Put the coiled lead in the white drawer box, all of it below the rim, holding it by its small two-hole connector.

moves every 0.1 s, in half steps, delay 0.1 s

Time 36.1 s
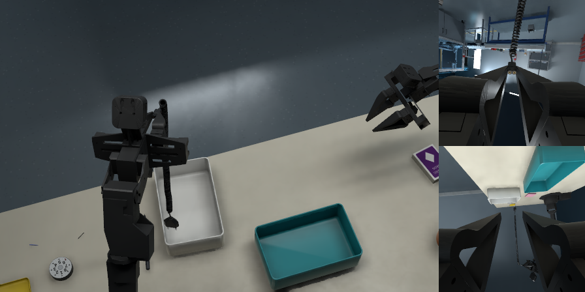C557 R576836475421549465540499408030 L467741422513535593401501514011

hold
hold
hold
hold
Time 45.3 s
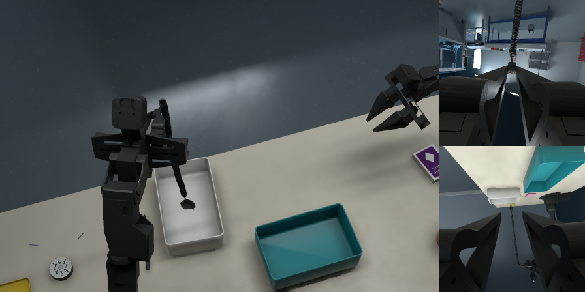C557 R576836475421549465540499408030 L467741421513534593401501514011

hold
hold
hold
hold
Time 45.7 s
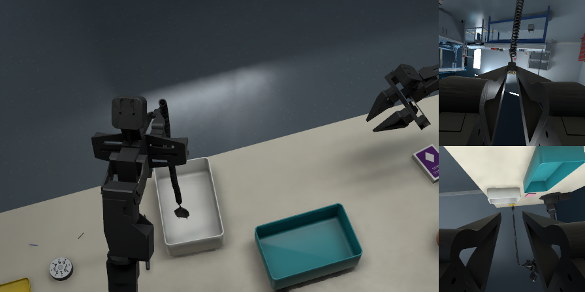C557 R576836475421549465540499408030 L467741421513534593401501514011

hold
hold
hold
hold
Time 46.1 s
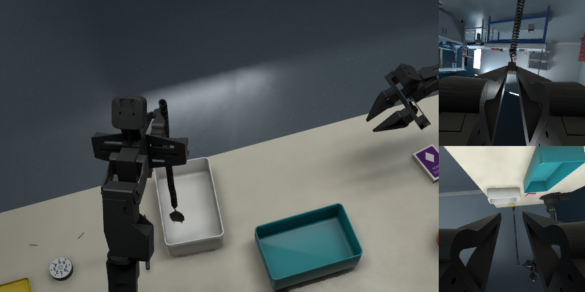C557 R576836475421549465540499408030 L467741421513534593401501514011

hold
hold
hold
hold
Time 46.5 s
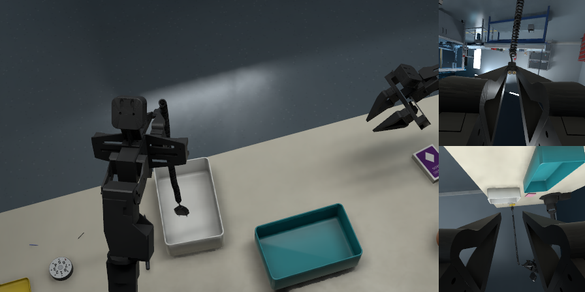C557 R576836475421549465540499408030 L467741421513534593401501514011

hold
hold
hold
hold
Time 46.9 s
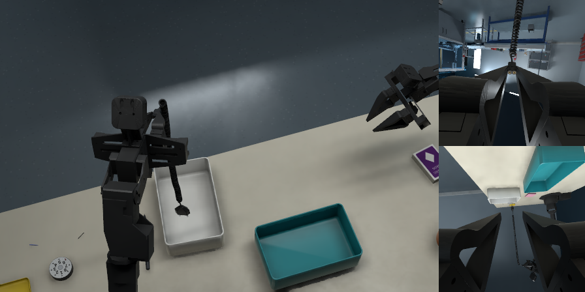C557 R576836475421549465540499408030 L467741421513534593401501513011

L498488484
L496500486504498499500
L496518486500498500500
L498538486498498500500
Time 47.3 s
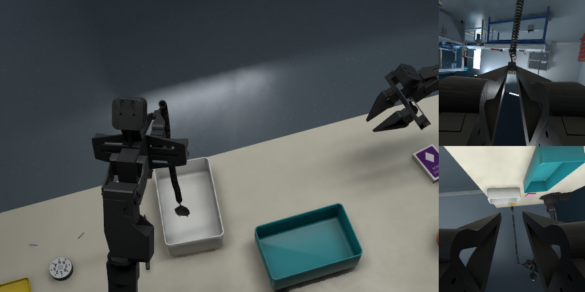C557 R576836475421549465540499408030 L467743422512535593401501513011

L500562486496500499500
L504580487494500499500
L513592490490502498500
L525596494488506498500
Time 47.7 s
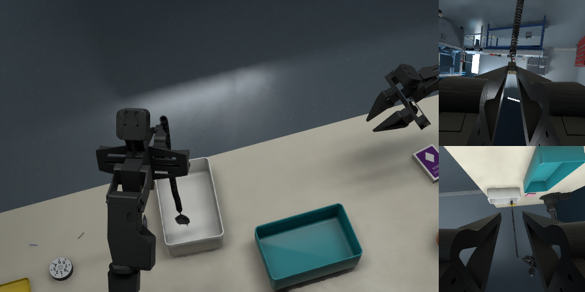C557 R576836475421549465540499408030 L467756422511541591401501512011

L540592496484510498500
L552586498484512498500
L559578505482512499500
L561572513480512499500
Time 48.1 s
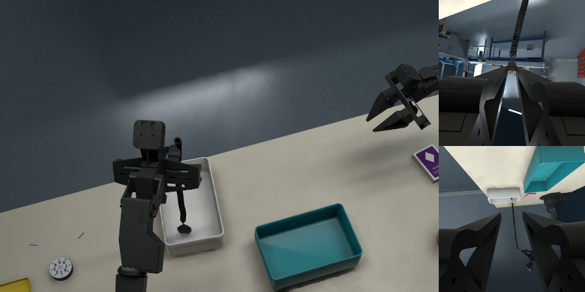C557 R576836475421549465540499408030 L472773423515552584401502516011

L549576531478508499500
L534584547474504502500
L518588562474496500500
L505586574476492500500
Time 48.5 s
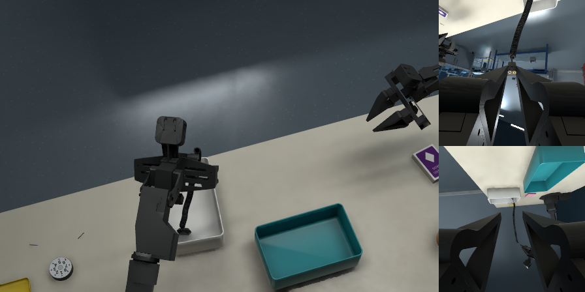C557 R576836475421549465540499408030 L479785427518561577402504520011

L497578583478488499500
L487574589480486499500
L477574590482484499500
L473572591481484497500
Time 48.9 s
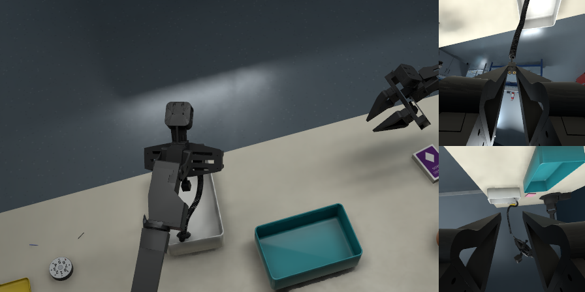C557 R576836475421549465540499408030 L480802439515573566401506515011

L471570585483484496500
L467568578485484496500
L463566564487482496500
L457564553489482496500
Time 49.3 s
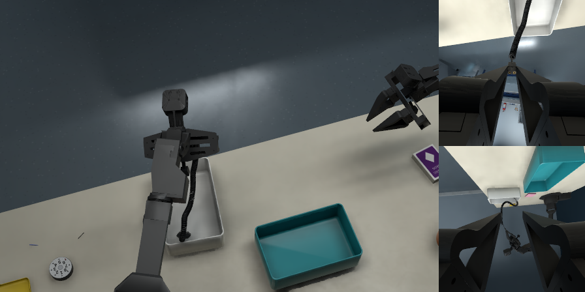C557 R576836475421549465540499408030 L476820454509582556400508505011

L451564538491480495500
L447562524493480495500
L451566510495480495500
L457580494495482495500
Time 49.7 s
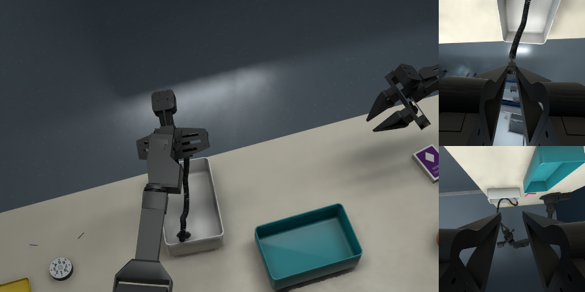C557 R576836475421549465540499408030 L469833460506586551401510494011

L470592476495486495500
L483598458497490496500
L501596441501494496500
L514588431505496495500
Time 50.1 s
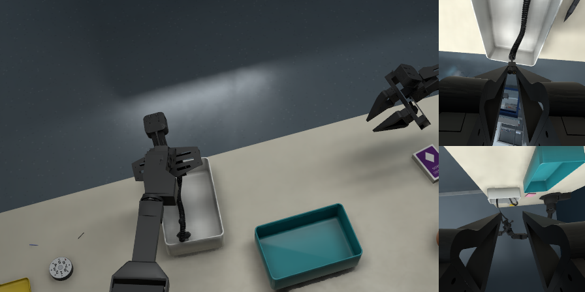C557 R576836475421549465540499408030 L465853456504589545402511486011

L525586427505500495500
L533586426
L533570436505502495500
L529552449
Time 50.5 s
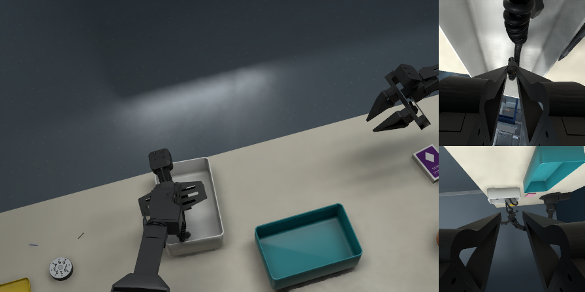C557 R576836475421549465540499408030 L467872444505590543402513485011

L521526468506500497500
L515506481
hold
hold
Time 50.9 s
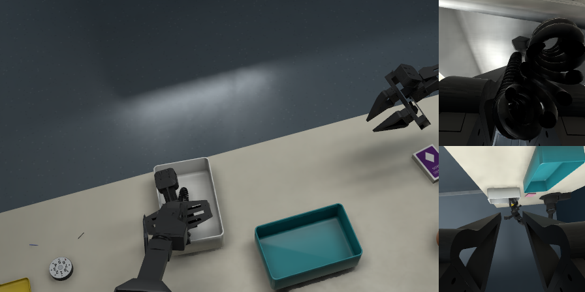C557 R576836475421549465540499408030 L470880438506590544402514485011

hold
L508486499
L508484499
L508474497504504499500
L507460495506508501500
L507434491509514505500
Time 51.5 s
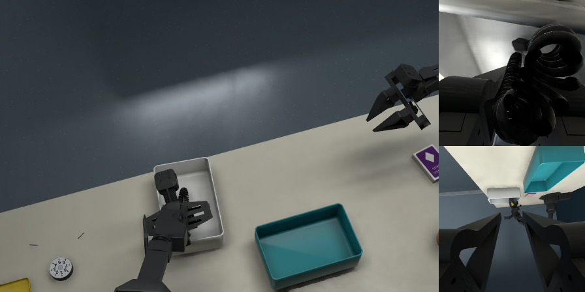C557 R576836475421549465540499408030 L470879438506589545402514486011

L504406489511520508500
L504366489518526511500
L502334488522532515500
L500310488527534516500
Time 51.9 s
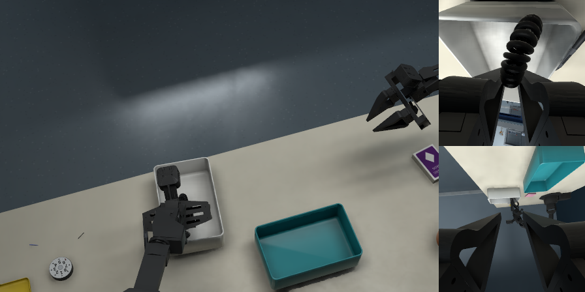C557 R576836475421549465540499408030 L470869435507589546400509497011

L500298490527536518500
L498294488529536520500
L498294488529536520500
L498294486530534522500
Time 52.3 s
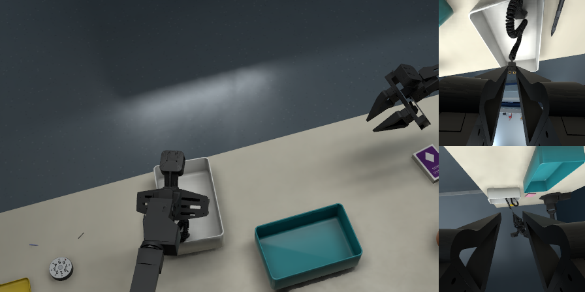C557 R576836475421549465540499408030 L470842433508584554402498518011

L498294484530534522500
L495296481530532524500
L495296479530532524500
L494298477530530524500
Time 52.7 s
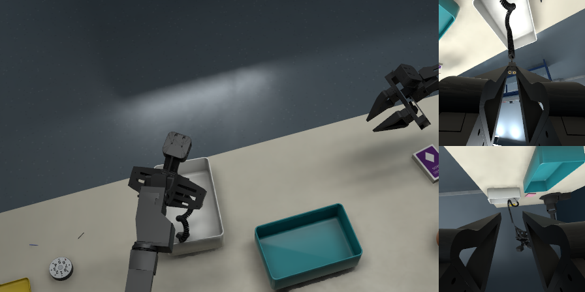C557 R576836475421549465540499408030 L470815430509579561409482536011

L494302473530528524500
L494314471532526521500
L495326466531524520500
L493342467533522519500
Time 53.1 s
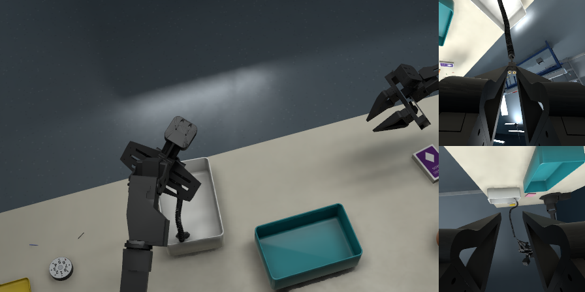C557 R576836475421549465540499408030 L469790428510572569419465548011

L491354467533518517500
L491368467533516517500
L491380469531514516500
L492398471526512512500
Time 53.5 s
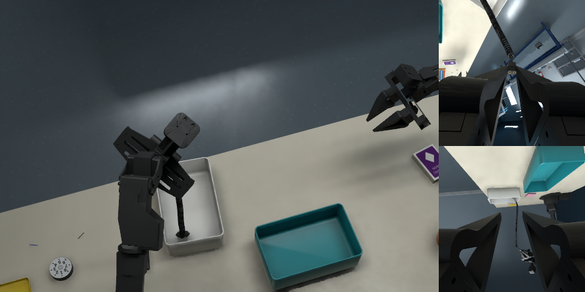C557 R576836475421549465540499408030 L469771424511563577429450550011

L492416475522508509500
L493438481515504506500
L496456488
L497470492509502503500
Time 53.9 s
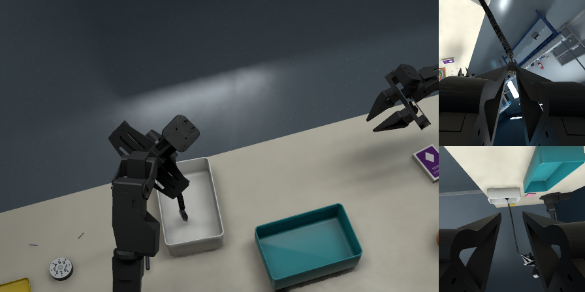C557 R576836475421549465540499408030 L468762422512557581434443549011

hold
hold
hold
hold
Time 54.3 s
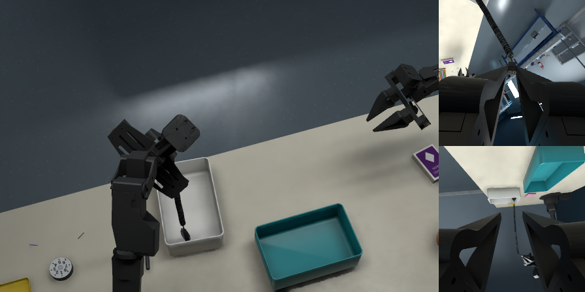C557 R576836475421549465540499408030 L468760422511556582435442549011

hold
hold
hold
hold
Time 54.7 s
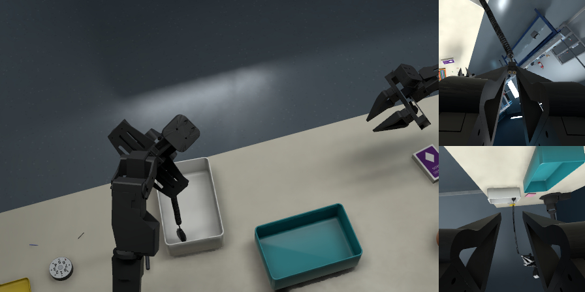C557 R576836475421549465540499408030 L468760422511556582435442549011

hold
hold
hold
hold
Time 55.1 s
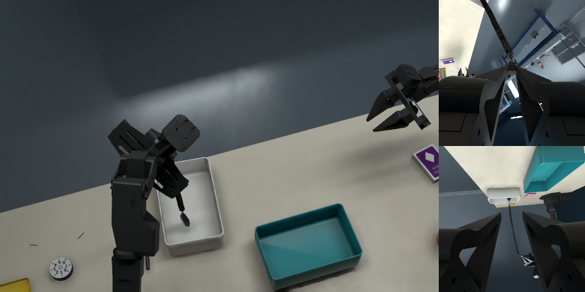C557 R576836475421549465540499408030 L468760422511556582435442549011

hold
hold
hold
hold
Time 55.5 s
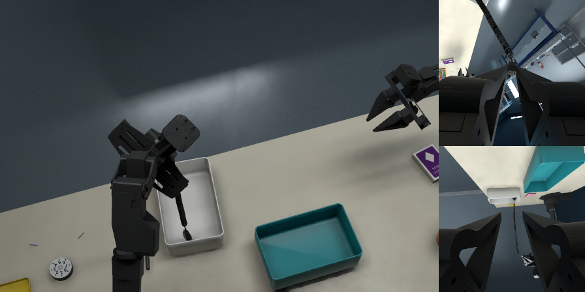C557 R576836475421549465540499408030 L468760422511556582435442549011

hold
L497482494506500499500
hold
hold
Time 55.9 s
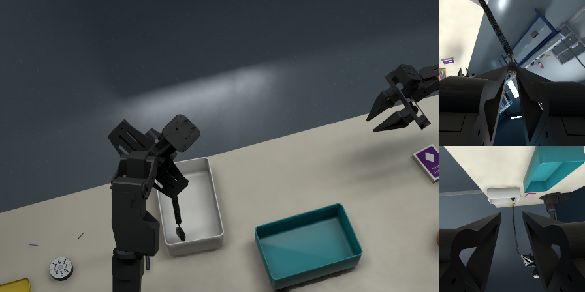C557 R576836475421549465540499408030 L468760422511556582435442549011

L497482494
hold
hold
hold
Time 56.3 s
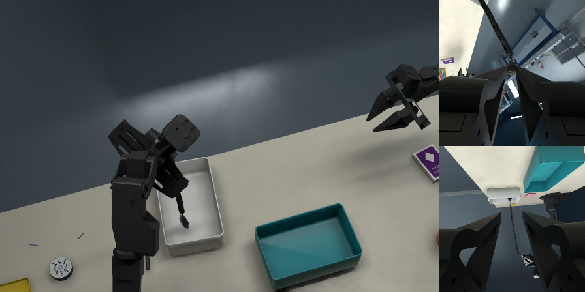C557 R576836475421549465540499408030 L468760422512556582435442549011

hold
hold
hold
hold
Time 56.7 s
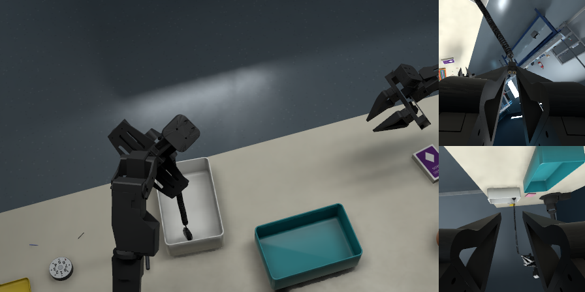C557 R576836475421549465540499408030 L468760422512556582435442549011

hold
hold
hold
hold
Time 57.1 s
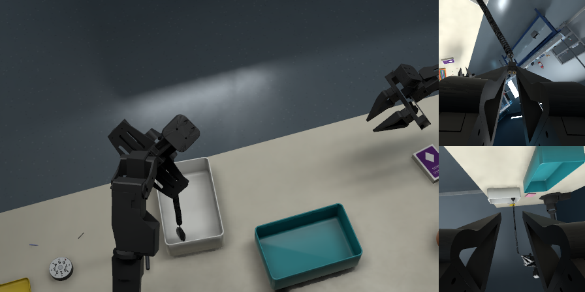C557 R576836475421549465540499408030 L468760422512556582435442549011

hold
hold
hold
hold
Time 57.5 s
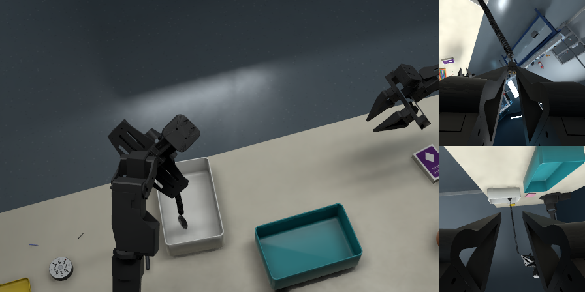C557 R576836475421549465540499408030 L468760422512556582435442549011

hold
hold
hold
hold
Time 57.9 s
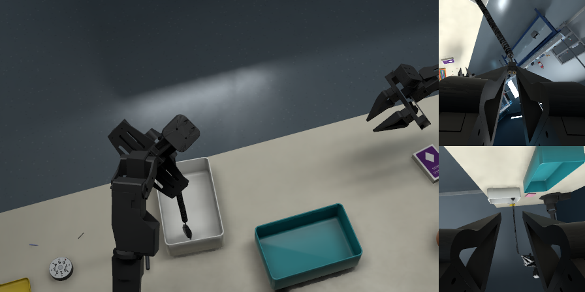C557 R576836475421549465540499408030 L468760422512556582435442549011

hold
hold
hold
hold
